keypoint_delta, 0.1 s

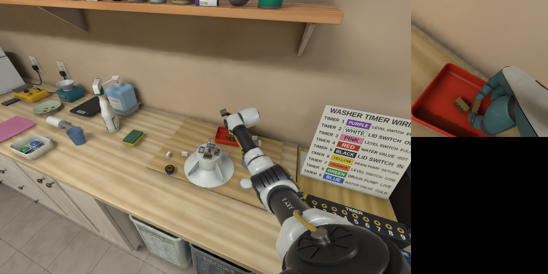R 143 599 720, -20 98 5, 23 -1 97, 12, tips 15 28 124, 16 64 125, 7 45 63, -10 43 56, -22 41 51. Base. Head -35 40. Camera 1537, 0 65 76, 100 0 0

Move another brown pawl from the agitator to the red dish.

R499503500503499510498499488t501511497i501489497m500500500r500500500l501499501 B500500500
